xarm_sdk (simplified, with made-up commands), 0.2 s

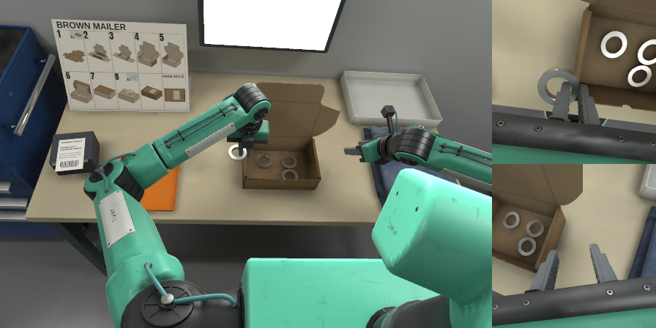R 591 -201 979, 54 28 -80, 46 -89 0, 45. L 591 121 941, 1 0 -100, -2 -100 0, 12. Base. Camera 36 192 1733, 54 -8 -84, -2 -100 8
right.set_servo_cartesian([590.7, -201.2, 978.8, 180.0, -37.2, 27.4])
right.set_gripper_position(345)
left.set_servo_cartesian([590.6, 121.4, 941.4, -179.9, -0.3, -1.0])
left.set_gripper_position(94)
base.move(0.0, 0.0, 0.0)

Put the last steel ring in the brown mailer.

right.set_servo_cartesian([590.8, -201.5, 979.0, 179.9, -37.3, 27.4])
left.set_servo_cartesian([589.5, 70.4, 924.2, -180.1, -0.4, -1.0])
left.set_gripper_position(3)
